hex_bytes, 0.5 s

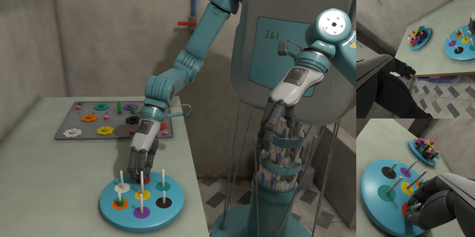R -74 474 635, -1 99 -11, -42 -11 -90, 14, tips 16 39 123, 24 67 125, 6 69 124. L 214 299 548, 0 100 0, 69 0 72, 96, tips 15 12 123, 21 -106 124, 4 -106 125. Base. Camera 1290, 1 44 90, 100 -2 0

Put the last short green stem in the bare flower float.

80580D782800800800BD57F176E80F8007EE80D8017E680F800800800800800800000800800800800800800800800800800800800
